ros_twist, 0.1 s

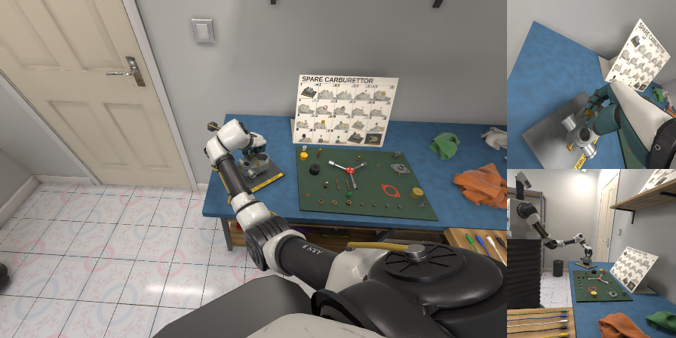R 587 -277 106, 2 -4 -100, 54 -84 4, 15, tips 15 31 124, 23 62 126, 7 61 125, -10 40 62, -21 39 56. Base. Head -26 49. Camera 69 -36 694, 58 -28 -76, -43 -90 0

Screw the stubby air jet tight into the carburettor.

twist: {linear: {x: -0.003, y: -0.006, z: -0.003}, angular: {x: -0.01, y: -0.03, z: 1.80}}
gripper: {position: 0.016}
thumb: {thumb_x: 0.000, thumb_y: 0.000, thumb_z: 0.000}
index: {index_x: 0.000, index_y: 0.000, index_z: 0.000}
middle: {middle_x: 0.000, middle_y: 0.000, middle_z: 0.000}
ring: {ring_x: 0.000, ring_y: -0.001, ring_z: 0.012}
little: {little_x: -0.003, little_y: -0.001, little_z: 0.011}
cmd_vel: {linear: {x: 0.000, y: 0.000}, angular: {z: 0.00}}
head: {pan: 0.00, tilt: 0.00}
